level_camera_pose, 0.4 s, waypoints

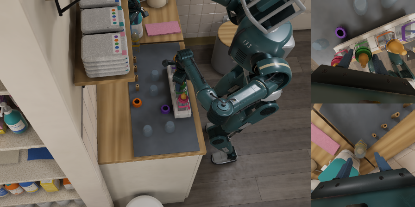R -100 1205 1199, 0 100 0, -40 0 -91, 66. L 140 1280 893, 0 100 0, 49 0 87, 57. Base. Camera 2290, 1 85 52, 100 -1 0
R475801550500600500460500409066 L535820473500600500549500587057 B500500500

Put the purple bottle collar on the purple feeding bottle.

L533806471500600500539500592058
